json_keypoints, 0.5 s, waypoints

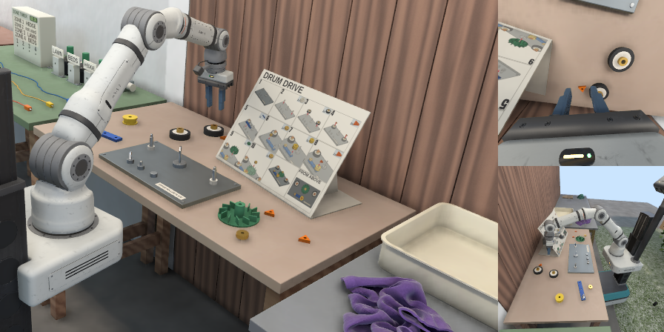R 744 75 132, 13 0 -99, -8 100 -1, 36. Camera -731 -1004 706, 78 49 -39, 56 -82 11
{"arm": {"points": [727.8, 74.7, 251.0, 746.0, 47.1, 132.2, 741.3, 103.1, 131.8]}}

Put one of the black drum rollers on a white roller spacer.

{"arm": {"points": [803.8, 138.1, 209.9, 828.7, 111.6, 92.2, 824.0, 167.6, 92.0]}}
